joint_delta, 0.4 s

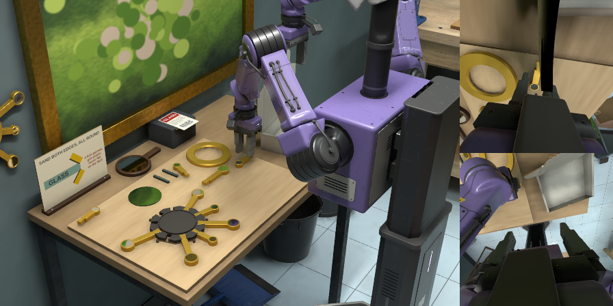R joints 156 31 65 109 0 -109 99, 350 -80 334, 0 0 -100, 0 -100 0, 94. L joints 141 -11 32 100 -4 -50 -33, 448 6 54, 0 0 -100, -100 0 0, 32. Torso joints 651. Base. Camera -540 1318 1035, 53 -67 -52, -78 -62 -1

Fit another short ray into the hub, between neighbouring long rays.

R499500500499500500499500 L486494491504492523497500 B500500500
